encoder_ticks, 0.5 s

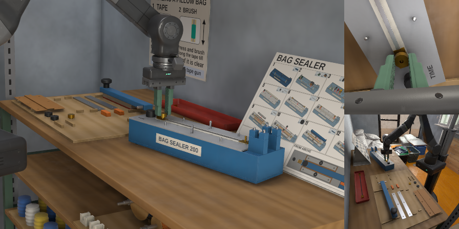R joints 22 44 83 0 52 -93, 519 -256 100, 0 0 -100, -95 33 0, 19. Torso joints 523. Base. Camera -607 -1275 461, 73 64 -24, 67 -75 4
2298,2554,2998,2047,2638,991,19,523,0,0,2048

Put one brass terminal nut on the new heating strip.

2298,2554,2999,2046,2638,1739,0,523,0,0,2048
